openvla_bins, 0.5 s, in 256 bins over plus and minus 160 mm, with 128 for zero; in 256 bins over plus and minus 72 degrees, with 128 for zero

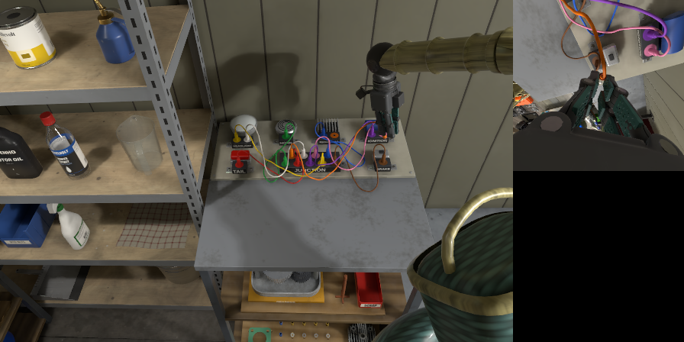R 399 -126 1239, 26 76 60, 66 -59 47, 11. Base. Camera 1845, -9 -68 -73

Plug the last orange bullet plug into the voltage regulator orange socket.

76 102 175 167 144 180 0 128 128 128
